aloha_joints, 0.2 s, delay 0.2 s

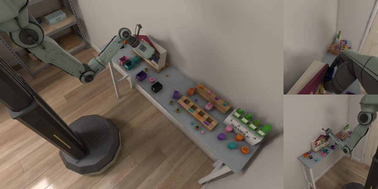R joints 1 16 104 -35 -86 90, 688 -127 159, 55 2 -84, 3 -100 0, 30, tips 19 23 149, 20 90 150, 8 54 76, -14 51 67. Torso joints 689. Base. Camera 72 -767 1008, 34 44 -83, 77 -63 -2
[0.020, 0.278, 1.818, -0.617, -1.502, 1.564, 0.26, 0.019, 0.023, 0.149, 0.020, 0.090, 0.150, 0.008, 0.054, 0.076, -0.014, 0.051, 0.067, 0.689, 0.000, 0.000, 0.000]

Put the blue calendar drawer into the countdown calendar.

[0.021, 0.257, 1.852, -0.615, -1.512, 1.556, 0.33, 0.019, 0.017, 0.149, 0.020, 0.096, 0.150, 0.008, 0.053, 0.080, -0.014, 0.050, 0.071, 0.689, 0.000, 0.000, 0.000]
